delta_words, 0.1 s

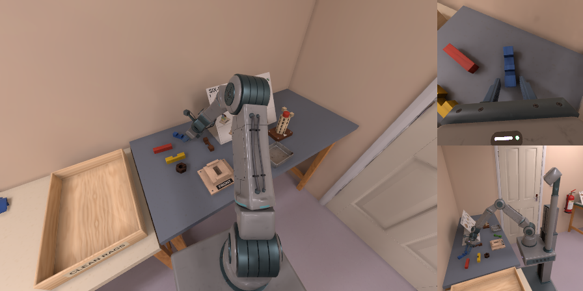R -179 615 674, -56 79 25, 41 0 91, 42. Base. Camera 635, 0 71 70, 100 0 0

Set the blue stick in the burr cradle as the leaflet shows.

R tipaway 0 close 40
